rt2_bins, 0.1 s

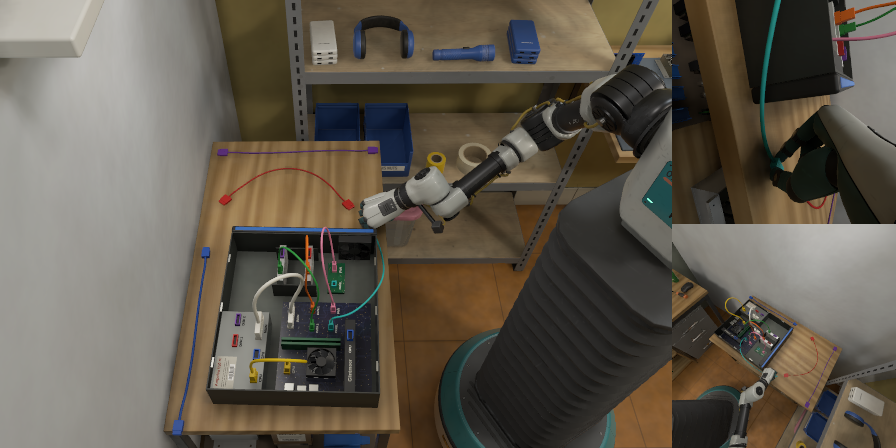R 327 -505 15, 5 -52 -85, 100 6 2, 0, tips 15 35 124, 16 57 127, 6 44 65, -10 40 58, -21 40 52. Base. Camera 842 226 1215, -29 -52 -81, -87 50 0

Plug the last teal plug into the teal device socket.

0 127 128 128 121 127 138 255 128 128 128 128 128 128 128 129 127 128 128 128 128 128 128 128 128 128
